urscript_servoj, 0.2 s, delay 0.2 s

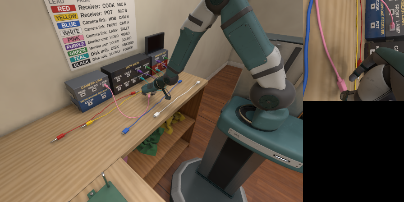R joints 87 36 125 -31 -50, 71 -536 26, -45 -39 -81, 65 -76 0, 13, tips 15 27 125, 15 66 126, 7 44 74. Torso joints 650. Base. Camera 600 -39 540, -59 -52 -62, -66 75 0
servoj([1.5203, 0.6247, 2.1884, -0.5409, -0.8805])
rq_move(220)
set_thumb([0.015, 0.027, 0.125])
set_index([0.015, 0.066, 0.126])
set_middle([0.007, 0.044, 0.074])
set_torso([0.650])
set_base([0.000, 0.000, 0.0000])

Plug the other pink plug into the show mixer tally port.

servoj([1.5222, 0.6538, 2.1788, -0.5502, -0.8669])
rq_move(234)
set_thumb([0.015, 0.031, 0.125])
set_index([0.015, 0.062, 0.126])
set_middle([0.006, 0.044, 0.074])
